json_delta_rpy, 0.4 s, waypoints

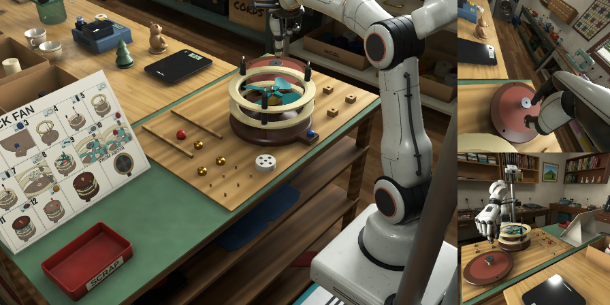R 688 -273 160, 3 -2 -100, 72 -69 4, 16, tips 21 40 176, 22 93 178, 9 62 105, -14 57 94, -30 56 85. Base. Camera -240 860 883, 56 -54 -62, -71 -70 -3

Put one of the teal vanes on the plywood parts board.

{"arm": {"position": {"x": -88.2, "y": 87.8, "z": 50.4}, "rotation": {"roll": -0.8, "pitch": -0.2, "yaw": -17.7}, "grip": 0.10, "thumb": {"thumb_x": 0.1, "thumb_y": 2.9, "thumb_z": 0.2}, "index": {"index_x": 0.2, "index_y": -3.9, "index_z": 0.2}, "middle": {"middle_x": -1.0, "middle_y": 0.0, "middle_z": 0.0}, "ring": {"ring_x": 0.5, "ring_y": 0.0, "ring_z": 0.4}, "little": {"little_x": 0.9, "little_y": 0.2, "little_z": 0.1}}}
